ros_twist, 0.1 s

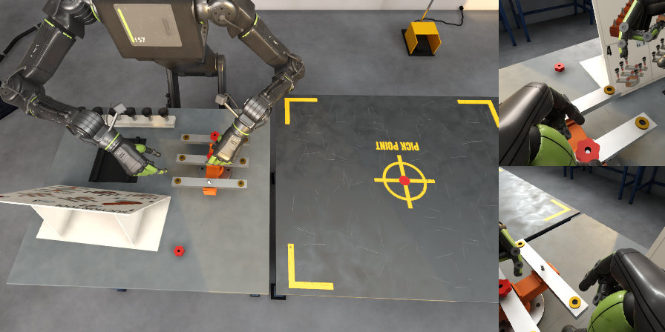R 441 30 173, -28 49 -82, 88 48 -1, 29, tips 15 16 124, 15 77 125, 6 44 74, -10 40 66, -21 39 60. L 387 177 133, -14 -56 -82, -97 25 0, 29, tips 15 -16 125, 15 -78 126, 6 -43 74, -10 -40 66, -22 -39 60. Base. Camera 845 345 965, -45 -4 -89, -5 100 -3

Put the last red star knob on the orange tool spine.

right_twist: {linear: {x: 0.000, y: 0.000, z: 0.000}, angular: {x: 0.00, y: 0.00, z: 0.00}}
right_gripper: {position: 0.029}
right_thumb: {thumb_x: 0.000, thumb_y: 0.000, thumb_z: 0.000}
right_index: {index_x: 0.000, index_y: 0.000, index_z: 0.000}
right_middle: {middle_x: 0.000, middle_y: 0.000, middle_z: 0.000}
right_ring: {ring_x: 0.000, ring_y: 0.000, ring_z: 0.000}
right_little: {little_x: 0.000, little_y: 0.000, little_z: 0.000}
left_twist: {linear: {x: 0.172, y: -0.039, z: 0.005}, angular: {x: 0.00, y: -0.01, z: 0.23}}
left_gripper: {position: 0.030}
left_thumb: {thumb_x: 0.000, thumb_y: 0.000, thumb_z: 0.000}
left_index: {index_x: 0.000, index_y: 0.000, index_z: 0.000}
left_middle: {middle_x: 0.000, middle_y: 0.000, middle_z: 0.000}
left_ring: {ring_x: 0.000, ring_y: 0.000, ring_z: 0.000}
left_little: {little_x: 0.000, little_y: 0.000, little_z: 0.000}
cmd_vel: {linear: {x: 0.000, y: 0.000}, angular: {z: 0.00}}
